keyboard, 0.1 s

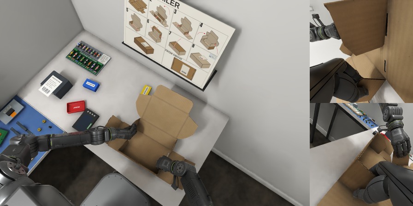R 34 1097 77, -5 100 -8, -86 0 50, 0, tips 14 34 105, 19 43 104, 3 43 104, -11 43 103, -23 41 92. L -116 1054 280, 45 52 73, -85 -2 53, 0, tips 11 -33 104, 16 -43 105, 5 -43 104, -10 -42 102, -24 -40 91. Base. Camera 1112, 0 93 37, 100 0 0

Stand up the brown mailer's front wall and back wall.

L> a2 f1 s4 i1 l1 ring -1 -1 0
